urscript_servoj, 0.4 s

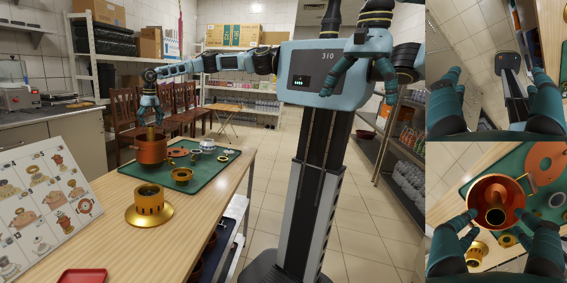R joints 58 87 -72 66 -86 76 -8, 377 -644 236, 0 0 -100, -97 23 0, 59, tips 18 -38 131, 19 38 131, -19 38 131, -19 -38 131. L joints 123 59 -97 123 -64 98 -25, 361 194 465, 0 0 -100, 0 -100 0, 112, tips 19 66 131, 19 -66 131, -19 -66 131, -19 66 131. Torso joints 853. Base. Camera 971 328 510, -69 -65 -31, -69 72 5
servoj([1.0132, 1.5162, -1.2583, 1.1553, -1.4991, 1.3347, -0.1456]) # right
rq_move(120) # right
set_thumb([0.018, -0.038, 0.131]) # right
set_index([0.019, 0.038, 0.131]) # right
set_middle([-0.019, 0.038, 0.131]) # right
set_ring([-0.019, -0.038, 0.131]) # right
servoj([2.1516, 1.0289, -1.6985, 2.1519, -1.1159, 1.7161, -0.4326]) # left
rq_move(0) # left
set_thumb([0.019, 0.066, 0.131]) # left
set_index([0.019, -0.066, 0.131]) # left
set_middle([-0.019, -0.066, 0.131]) # left
set_ring([-0.019, 0.066, 0.131]) # left
set_torso([0.853])
set_base([0.000, 0.000, 0.0000])

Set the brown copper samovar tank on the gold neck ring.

servoj([0.9546, 1.4751, -1.2903, 1.1084, -1.4721, 1.2453, -0.1623]) # right
rq_move(119) # right
set_middle([-0.019, 0.038, 0.132]) # right
set_ring([-0.019, -0.038, 0.132]) # right
set_base([0.000, 0.000, 0.0004])
